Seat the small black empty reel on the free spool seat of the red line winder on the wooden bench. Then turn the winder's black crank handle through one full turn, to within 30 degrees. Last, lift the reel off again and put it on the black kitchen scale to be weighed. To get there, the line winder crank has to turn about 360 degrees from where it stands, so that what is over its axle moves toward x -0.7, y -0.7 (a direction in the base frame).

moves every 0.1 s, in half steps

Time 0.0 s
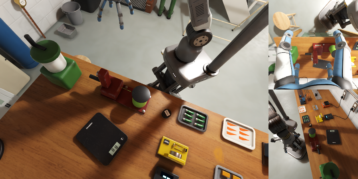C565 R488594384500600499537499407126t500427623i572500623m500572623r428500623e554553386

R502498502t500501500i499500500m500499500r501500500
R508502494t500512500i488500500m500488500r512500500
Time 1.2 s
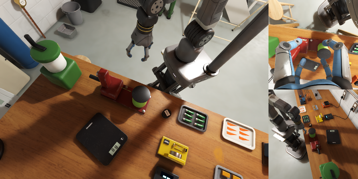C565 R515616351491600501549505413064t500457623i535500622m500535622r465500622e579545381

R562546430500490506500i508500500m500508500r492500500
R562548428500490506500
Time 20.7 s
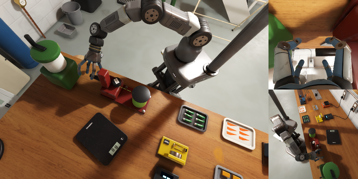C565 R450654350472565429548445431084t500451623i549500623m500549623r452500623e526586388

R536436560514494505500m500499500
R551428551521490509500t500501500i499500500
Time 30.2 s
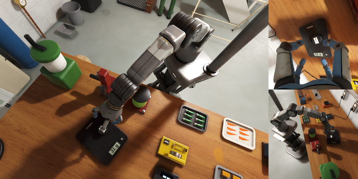C565 R479642284463590476591531474070t500458623i541500623m500542623r459500623e548576345

done
